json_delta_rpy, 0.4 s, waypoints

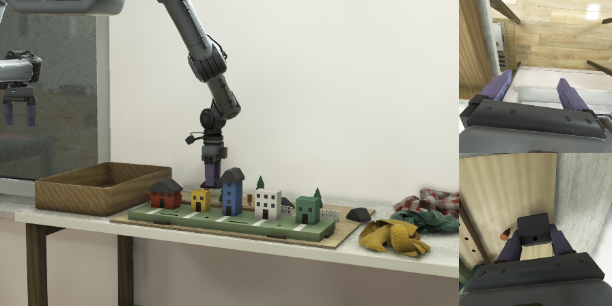R 472 -231 62, 0 0 -100, 99 12 0, 56. L 301 420 240, 0 0 -100, 11 99 0, 94. Base. Camera -1746 -1240 517, 91 39 -15, 40 -92 1

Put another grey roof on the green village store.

{"right": {"position": {"x": -90.7, "y": -127.8, "z": 49.1}, "rotation": {"roll": -0.2, "pitch": 0.3, "yaw": -2.2}, "grip": 0.49}, "left": {"position": {"x": -1.0, "y": -0.3, "z": -0.2}}, "base": {"forward": 0.0, "left": -0.1, "turn_left": 0.0}}
